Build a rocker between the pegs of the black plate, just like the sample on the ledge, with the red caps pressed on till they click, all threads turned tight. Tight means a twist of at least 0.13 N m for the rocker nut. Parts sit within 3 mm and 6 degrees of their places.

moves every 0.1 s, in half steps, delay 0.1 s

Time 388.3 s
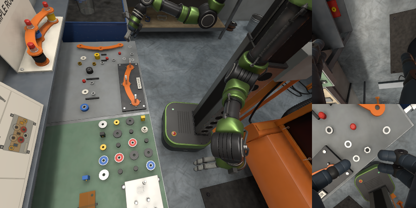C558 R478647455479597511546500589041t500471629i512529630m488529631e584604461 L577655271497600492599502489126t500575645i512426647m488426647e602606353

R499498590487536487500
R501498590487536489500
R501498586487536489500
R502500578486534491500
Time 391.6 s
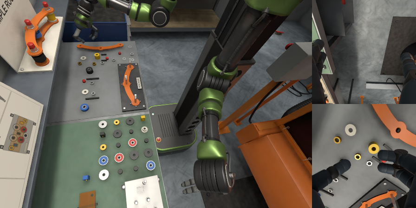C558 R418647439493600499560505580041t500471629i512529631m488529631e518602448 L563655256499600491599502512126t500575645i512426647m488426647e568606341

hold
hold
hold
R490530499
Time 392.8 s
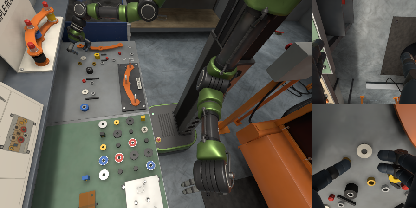C558 R403668436494600499560505580041t500471629i512529631m488529631e502595448 L563655256499600491599502512126t500575645i512426647m488426647e568606342

hold
hold
R502524499500508494500
R505548497501514488500
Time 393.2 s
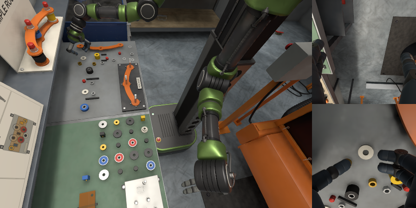C558 R403668436493600499560505580041t500471629i512529631m488529631e502595448 L563655256499600491599502512126t500575645i512426647m488426647e568606342

R505556497501514488500
R504546499502510492500t500504500i500496500m500496500
R504528501t500505500i500495500m500495500
R504512501t500505500i500495500m500495500
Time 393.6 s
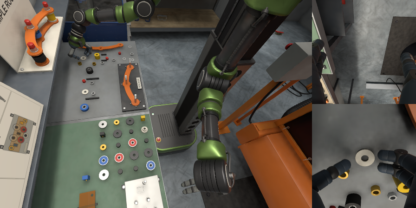C558 R404676435499600500566501575041t500471629i512529631m488529631e497593447 L563655256499600491599502512126t500575645i512426647m488426647e568606342

Rt500505500i500495500m500495500
Rt500505500i500495500m500495500
Rt500505500i500495500m500495500
Rt500502500i500495500m500499500
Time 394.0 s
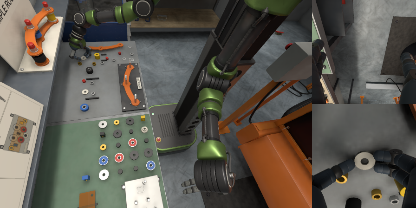C558 R404678435500600500567500574027t500478629i512522630m488522631e497592447 L563655256499600491599502512126t500575645i512426647m488426647e568606342

Rt500501499i500499499m500499499
Rt500503498i500498498m500497498
Rt500504498
R502498501t500503499i500498499
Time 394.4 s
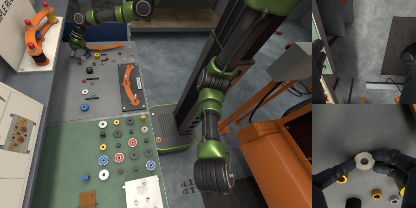C558 R404678436500600500567500574024t500479629i512520631m488521631e497592447 L563655256499600491599502512126t500575645i512426647m488426647e568606342

R502488499
R502476499t500503499i500497499m500496499
R504456499499500504500
R510444501498498508500t500504498i500497499
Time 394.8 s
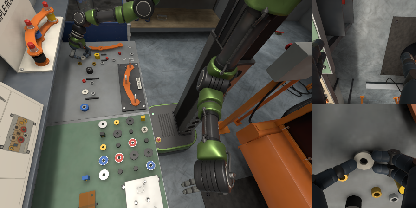C558 R404676435500600500567500574022t500481629i512520630m488520630e498593447 L563655256499600491599502512126t500575645i512426647m488426647e568606342

R539444495496488507500
R572454490496474505500t500505498m500496498
R601464482498464501500
R616468480498458499500
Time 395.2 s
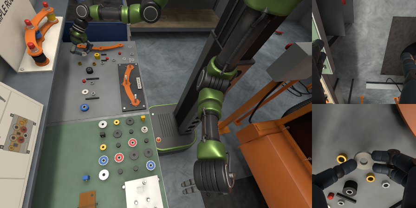C558 R408668435496600499564504577022t500481629i512519630m488520631e508598447 L563655256499600491599502512126t500575645i512426647m488426647e568606342

R623472478498456499500
R624474476499454498500
R624474476499454498500
R619474477499454498500
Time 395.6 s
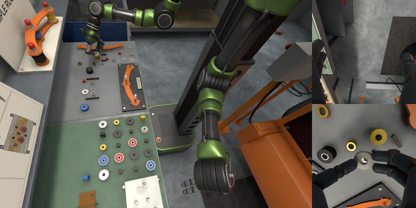C558 R431662430496600497539505592022t500481629i512519630m488520631e526604447 L563655256499600491599502512126t500575645i512426647m488426647e568606342

R614476479499454498500
R606480481499454496500
R597482483499454496500
R590484485499456496500
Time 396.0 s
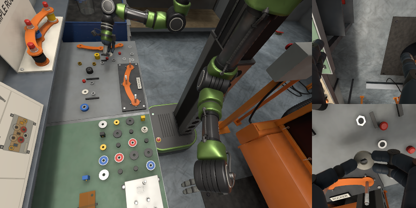C558 R451657426498600496511505599022t500481629i512519630m488520631e541606446 L563655256499600491599502512126t500575645i512426647m488426647e568606342

R599486483499462498500
R608488481499470498500
R601496482499476498500
R584504485499480498500
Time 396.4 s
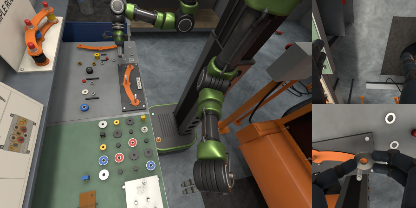C558 R469655423500600495487505599022t500481629i512519630m488520631e553606446 L563655256499600491599502512126t500575645i512426647m488426647e568606341

R550506492499486498500
hold
hold
hold
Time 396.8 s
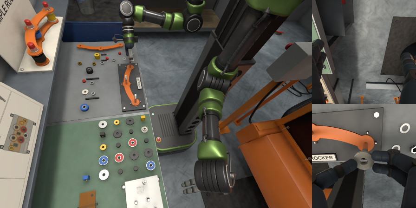C558 R480655421501600495478505597022t500481629i512519630m488520631e561605447 L563655256499600491599502512126t500575645i512426647m488426647e568606341

hold
R502502501499500502500
R500506500500500506500
R500510500
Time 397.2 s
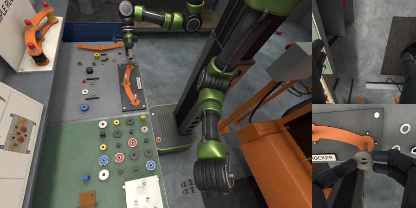C558 R480655421502600495478506597022t500481629i512519630m488520631e561605447 L563655256499600491599502512126t500575645i512426647m488426647e568606341

R501510502
R501512502
R501512502
R502518501
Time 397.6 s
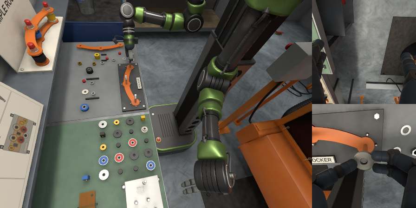C558 R480657421499600495478505597022t500481629i512519630m488520631e562604447 L563655256499600491599502512126t500575645i512426647m488426647e568606341

R502526501
R502542501
R502556501
R502564501
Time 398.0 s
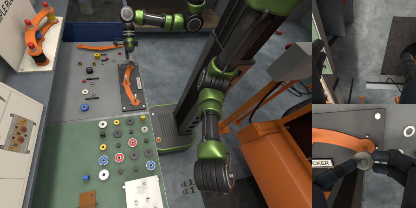C558 R479662421499600495478505597022t500481629i512519630m488520631e562604447 L563655256499600491599502512126t500575645i512426647m488426647e568606341

R502560501t500504498i500498500m500497499
R502540501t500501500i500499500m500499500
Rt500499500i500501500m500501500
Rt500497500i500502500m500502500
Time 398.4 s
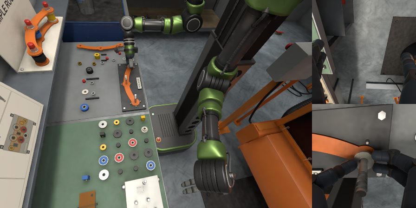C558 R480673421500600495478505597022t500481629i512520631m488521631e561605447 L563655256499600491599502512126t500575645i512426647m488426647e568606341

R501500502t500496500i500504500m500504500
Rt500493500i500505500m500505500
Ri500504500
Rt500496501i500503500
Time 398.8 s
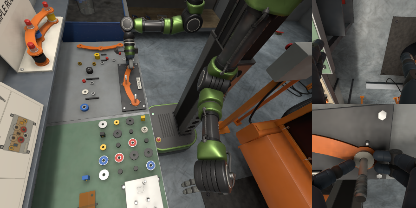C558 R480673421499600495478505597030t500477629i512523631m488524631e561605447 L563655256499600491599502512126t500575645i512426647m488426647e568606341

hold
hold
R502466501
R499432502t500499500i500502500m500501500
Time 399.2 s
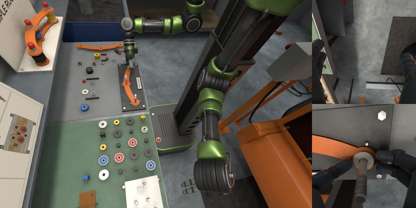C558 R479673421499600495478505597036t500473630i512526631m488526631e561605447 L563655256499600491599502512126t500575645i512426647m488426647e568606341

R484410506500498500500
R464414515t500499500i500501500m500501500
R430450525502496499500
R402490536502496499500
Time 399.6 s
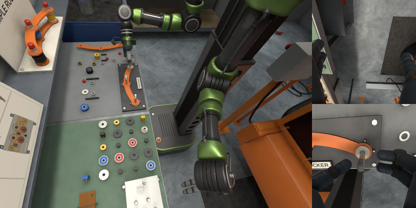C558 R477660422499600495477505597038t500472630i512527631m488527631e559605447 L563655256499600491599502512126t500575645i512426647m488426647e568606341

R383518543504494499500
R378526546504494499500
R378526546504494499500
R380524546504496501500
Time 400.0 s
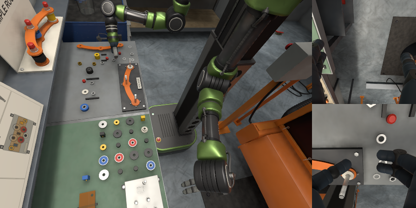C558 R457661429500600497474503596038t500472630i512527631m488527631e539606446 L563655256499600491599502512126t500575645i512426647m488426647e568606341

R381524544504496501500
R385524543504494501500
R400520535
R423514529504496501500
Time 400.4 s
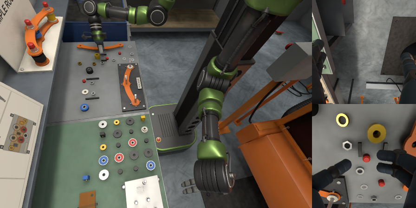C558 R433666438501600499470501595038t500472630i512527631m488527631e515601448 L563655256499600491599502512126t500575645i512426647m488426647e568606342

R455508518
hold
R499500502499500502500
hold
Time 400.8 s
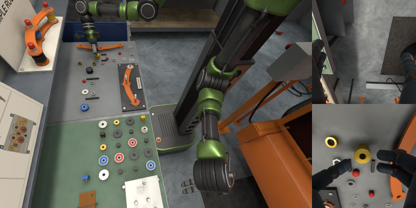C558 R425668441501600500469500595038t500472630i512527631m488527631e503596450 L563655256499600491599502512126t500575645i512426647m488426647e568606342

R502498501
R502500501
R502514499
R506528495
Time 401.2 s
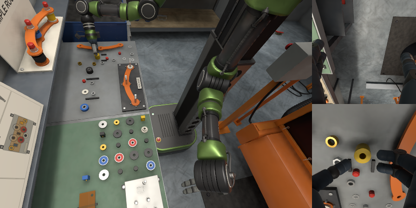C558 R425668441500600500469500595038t500472630i512527631m488527631e504596450 L563655256499600491599502512126t500575645i512426647m488426647e568606342

R506534495
R505532497
R504530499
R504528501t500504500i500496500m500496500
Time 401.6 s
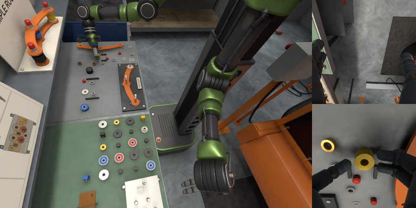C558 R425674440500600500469500595038t500472630i512527631m488527631e503595450 L563655256499600491599502512126t500575645i512426647m488426647e568606342

R502520501t500505500i500495500m500495500
Rt500505500i500495500m500495500
Rt500505500i500495500m500495500
Rt500505500i500495500m500495500
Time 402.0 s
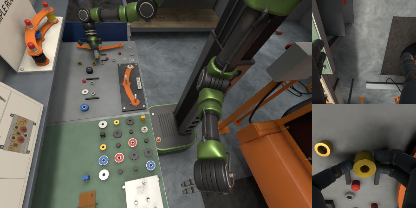C558 R425678440500600500469500595029t500477630i512523631m488522631e502595450 L563655256499600491599502512126t500575645i512426647m488426647e568606342

Rt500501500i500495500m500495500
Rt500502499i500499499m500499499
R502500501t500504497i500498498m500498498
R502498501t500507496i500497498m500497498
R502488501m500496498
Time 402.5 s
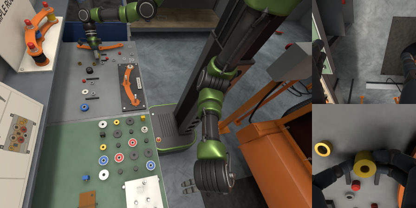C558 R425678440500600500469500595025t500478630i512520631m488520631e502595450 L563655256499600491599502512126t500575645i512426647m488426647e568606342

R502478501
R504472501t500505498m500495498
R506470500
R513470498i500496498
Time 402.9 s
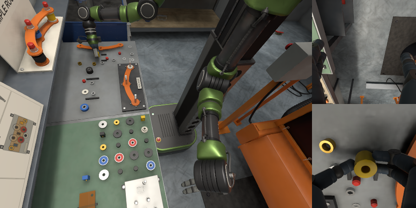C558 R425675440500600500469500595024t500479629i512521630m488520631e503595450 L563655256499600491599502512126t500575645i512426647m488426647e568606342

R521470494
R544470486
R567470478
R588466470
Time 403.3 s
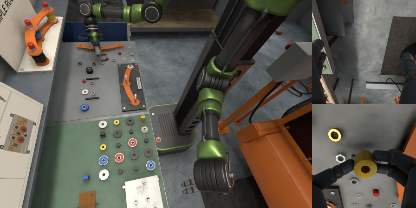C558 R430669438500600500469500595024t500479629i512520630m488520631e508598449 L563655256499600491599502512126t500575645i512426647m488426647e568606342

R602462465
R609462463
R611462462
R611464462
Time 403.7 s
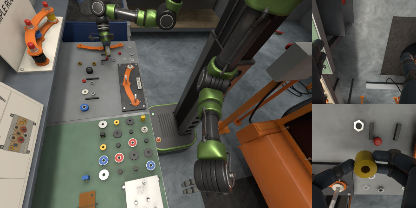C558 R448662432500600500469500595024t500479629i512520630m488520631e527604447 L563655256499600491599502512126t500575645i512426647m488426647e568606342

R609464461
R609468463
R606472464
R593486469
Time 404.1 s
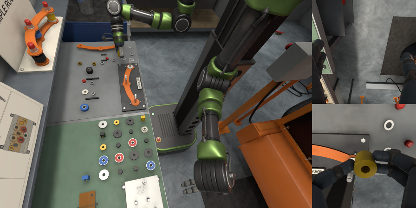C558 R466656425499600500469500595024t500479629i512520630m488520631e546606446 L563655256499600491599502512126t500575645i512426647m488426647e568606342

R571498477
R543504488500500500500
hold
hold
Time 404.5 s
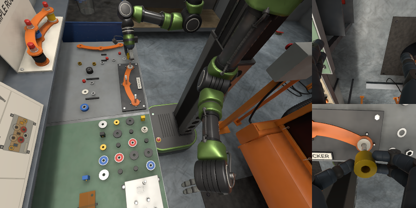C558 R480655421499600500469499595024t500479629i512520630m488520631e559605448 L563655256499600491599502512126t500575645i512426647m488426647e568606341

hold
hold
hold
R502502501502500501500
R502506501504500501500
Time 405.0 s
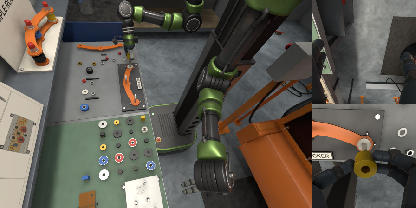C558 R480655421500600500469500595024t500479629i512520630m488520631e560605448 L563655256499600491599502512126t500575645i512426647m488426647e568606341

R502510501
R502512501
R502512501
R502510501
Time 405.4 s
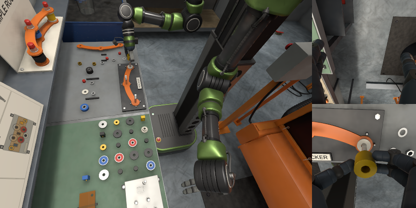C558 R480657420499600502469498595024t500479629i512520630m488520631e560605448 L563655256499600491599502512126t500575645i512426647m488426647e568606341

R502514501
R502520501
R502536501t500504499
R501552502
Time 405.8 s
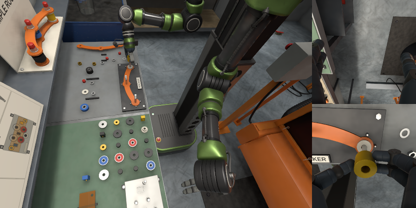C558 R480660420499600502469498595024t500479629i512521630m488520631e560605448 L563655256499600491599502512126t500575645i512426647m488426647e568606341

R501560502
R502556501t500503499i500497499m500496498
R502536501t500501500i500499500m500499500
R502518501t500499500i500501500m500501500
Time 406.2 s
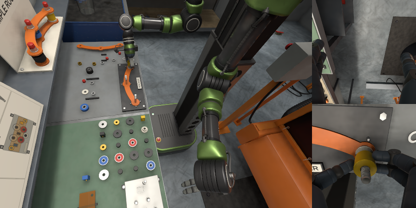C558 R480670421500600502469498595025t500479629i512520630m488520631e560605448 L563655256499600491599502512126t500575645i512426647m488426647e568606341

Rt500498500i500502500m500502500
Rt500497500i500504500m500503500
Rt500496500i500505500m500505500
Rt500495500m500505500
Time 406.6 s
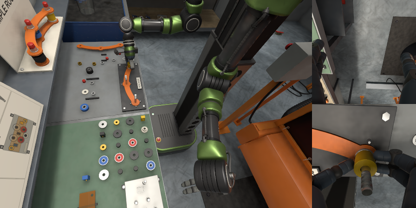C558 R480672420499600502469498595029t500477629i512523631m488522631e559605448 L563655256499600491599502512126t500575645i512426647m488426647e568606341

hold
hold
hold
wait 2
R502468501
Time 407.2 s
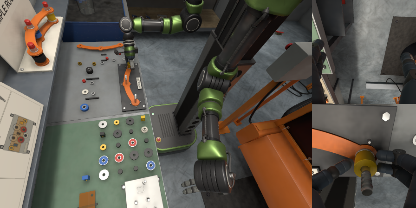C558 R480672420499600502469498595038t500472630i512527631m488527631e560605448 L563655256499600491599502512126t500575645i512426647m488426647e568606341

R498438499t500499500i500502500m500501500
R488416490500502500500
R473416478500506500500t500499500
R448444456499510502500
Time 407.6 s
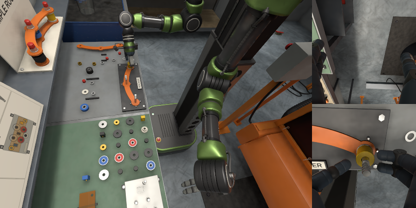C558 R479665420499600502469498595039t500471630i512527631m488528631e560605448 L563655256499600491599502512126t500575645i512426647m488426647e568606341

R427476435498514501500
R414500423498516501500
R409508419498516501500
R407510419497516503500
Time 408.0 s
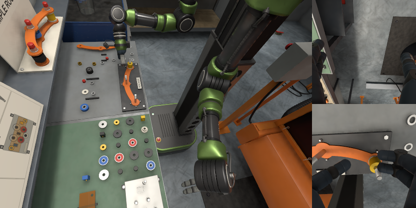C558 R468657410499600502477498597041t500471630i512528631m488528631e548606447 L563655256499600491599502512126t500575645i512426647m488426647e568606341

R409512419497516503500
R411516420497516503500
R412520422497516503500
R410524422497516503500
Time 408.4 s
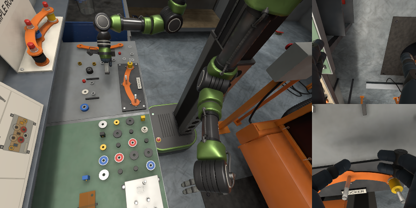C558 R451659394498600501487499599041t500471630i512528631m488528631e531605441 L563655256499600491599502512126t500575645i512426647m488426647e568606342

R410526422497516503500
R412528422496516505500
R417528428496516505500
R430524440496512505500
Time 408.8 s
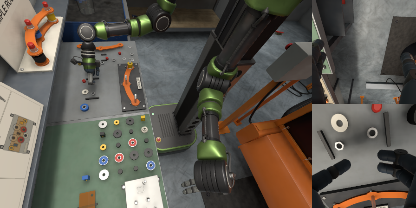C558 R434664380497600500497500600041t500471630i512528631m488528631e514599432 L563655256499600491599502512126t500575645i512426647m488426647e568606342

R445518453499510504500
R468510474
hold
hold
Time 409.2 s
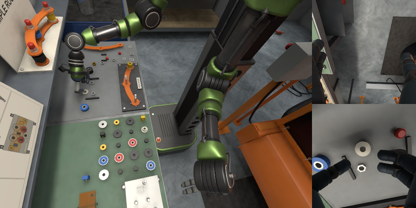C558 R423668370496600500503500600041t500471630i512528631m488528631e502592425 L563655256499600491599502512126t500575645i512426647m488426647e568606342

R501498502
hold
R501502502
R499524502499500498500
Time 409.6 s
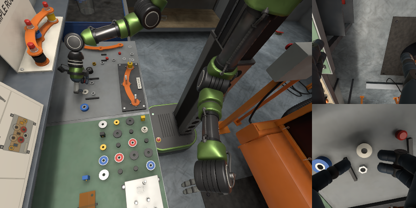C558 R423668370495600500504501600041t500471630i512528631m488528631e502592425 L563655256499600491599502512126t500575645i512426647m488426647e568606342

R499546502499500496500
R499552502500500494500
R501546502500500492500t500504500i500496500m500495500
R501528502t500505500i500495500
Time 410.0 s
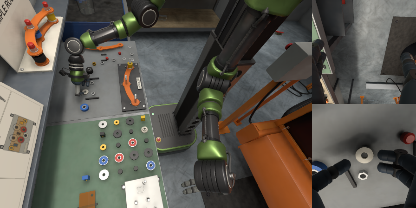C558 R422673370497600499504501600041t500471630i512528631m488528631e498589423 L563655256499600491599502512126t500575645i512426647m488426647e568606342

Rt500505500i500495500m500495500
Rt500505500i500495500m500495500
R502498501t500505500i500495500m500495500
Rt500505500i500495500m500495500
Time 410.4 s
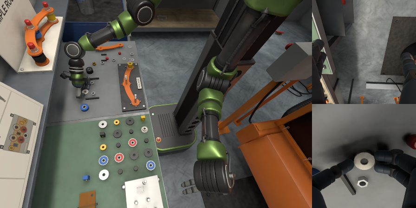C558 R422678370500600500504500600029t500476629i512523631m488522631e494587422 L563655256499600491599502512126t500575645i512426647m488426647e568606342

Rt500501500i500495500m500499500
Rt500501499i500499499m500498499
R501500502t500503498i500498498m500497498
Rt500505497i500497498m500496498
R501498502t500503499i500498499m500497499
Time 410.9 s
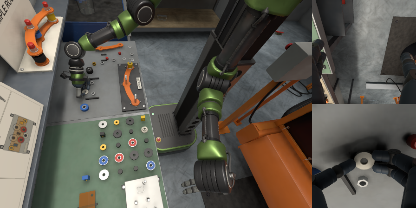C558 R422678370500600500504500600024t500479629i512520631m488520631e494587422 L563655256499600491599502512126t500575645i512426647m488426647e568606342

R501490502499500504500t500503499i500497499
R504478501500500506500m500496498
R504462501500500506500t500504499i500497499
R507450504498500506500
